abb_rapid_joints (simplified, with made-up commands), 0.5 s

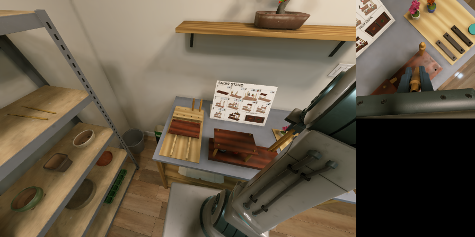R joints 23 7 -20 115 6 37 -4, 424 -317 276, 29 -23 -93, -67 -74 -3, 15. Torso joints 529. Base. Camera 2 162 721, 68 10 -73, 15 -99 0
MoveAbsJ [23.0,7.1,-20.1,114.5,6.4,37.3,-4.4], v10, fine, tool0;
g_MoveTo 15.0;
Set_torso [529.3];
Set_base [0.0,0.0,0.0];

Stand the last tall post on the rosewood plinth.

MoveAbsJ [27.6,7.8,-25.1,118.2,5.0,33.7,-2.1], v200, fine, tool0;
g_MoveTo 0.0;
Set_base [-0.1,0.0,0.0];
